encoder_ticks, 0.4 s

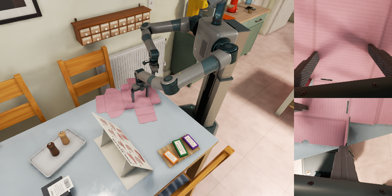R joints 75 33 -99 122 -110 82 -87, 456 -112 83, -1 0 -100, -3 -100 0, 0. L joints 75 15 -102 84 76 -72 -1, 603 25 15, 0 0 -100, -96 -29 0, 120. Torso joints 756. Base. Camera 835 1104 1100, -19 -69 -70, -97 24 2
2902,2422,920,3436,801,2985,1058,0,2899,2221,882,3007,2916,1223,2041,120,756,0,0,2048

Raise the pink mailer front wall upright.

2926,2414,939,3353,841,2978,978,0,2894,2218,878,3001,2914,1225,2038,120,755,0,0,2048
